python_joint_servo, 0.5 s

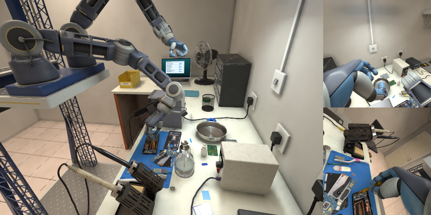R joints -47 101 -63 73 -130 -80 -60, 643 -105 100, -11 -8 -99, -69 -71 13, 0, tips 14 36 103, 20 46 105, 3 48 105, -9 32 49. L joints 29 39 10 112 -90 -43 95, 723 155 389, 0 -71 -71, -100 0 0, 14, tips 14 -21 91, 14 -58 92, 5 -36 62, -9 -34 55. Torso joints 724. Camera 813 -630 516, -21 87 -45, 98 20 -6
right.servo_j([-0.815, 1.759, -1.095, 1.266, -2.275, -1.397, -1.042])
right.gripper.move(0.000)
right.move_thumb(0.014, 0.036, 0.103)
right.move_index(0.020, 0.046, 0.105)
right.move_middle(0.003, 0.048, 0.105)
right.move_ring(-0.009, 0.032, 0.049)
left.servo_j([0.503, 0.680, 0.170, 1.949, -1.577, -0.748, 1.664])
left.gripper.move(0.014)
left.move_thumb(0.014, -0.021, 0.091)
left.move_index(0.014, -0.058, 0.092)
left.move_middle(0.005, -0.036, 0.062)
left.move_ring(-0.009, -0.034, 0.055)
torso.move(0.724)

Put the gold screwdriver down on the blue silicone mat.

right.servo_j([-0.755, 1.711, -1.124, 1.249, -2.240, -1.547, -0.923])
right.move_thumb(0.013, 0.047, 0.098)
right.move_index(0.018, 0.038, 0.102)
right.move_middle(0.004, 0.038, 0.100)
left.servo_j([0.494, 0.676, 0.179, 1.972, -1.544, -0.736, 1.635])
left.move_index(0.015, -0.058, 0.092)
left.move_ring(-0.009, -0.034, 0.054)
